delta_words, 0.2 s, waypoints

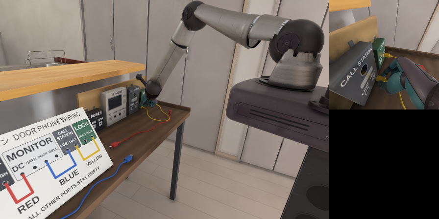R -106 383 1037, -54 80 26, 44 1 90, 4, tips 16 32 124, 16 58 126, 7 44 66, -10 42 59, -22 41 53. Camera 1127, 3 36 93, 100 -7 0

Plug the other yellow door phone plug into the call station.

R left 1 close 4t500505499i501494498m500500500r500500500l500500500
